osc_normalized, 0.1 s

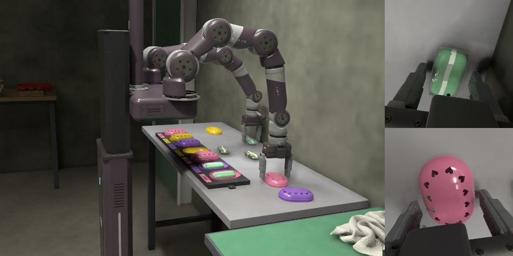R 415 -263 27, 0 0 -100, -99 13 0, 90. L 573 226 26, 0 0 -100, 100 -7 0, 66. Base. Camera -335 -1418 520, 33 92 -23, 94 -33 3

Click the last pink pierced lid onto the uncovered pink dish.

[0.000, 0.001, -0.011, 0.000, 0.000, 0.000, -0.91, 0.000, -0.001, -0.011, 0.000, 0.000, 0.000, -0.41, 0.000, 0.000, 0.000]
